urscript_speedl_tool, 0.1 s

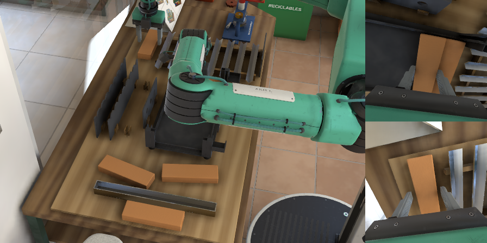R -102 1079 1515, 0 100 0, 97 0 -23, 66. L 57 1045 1204, 5 99 15, 21 -15 97, 50. Base. Camera 1121, 1 71 71, 100 -2 0

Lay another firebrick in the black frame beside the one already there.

speedl(in_tool([0.000, 0.000, 0.000, 0.00, 0.00, 0.00]), a=5) # right
rq_move(103) # right
speedl(in_tool([0.001, 0.010, 0.037, 0.00, 0.00, 0.00]), a=5) # left
rq_move(163) # left
set_base([0.000, 0.000, 0.00])
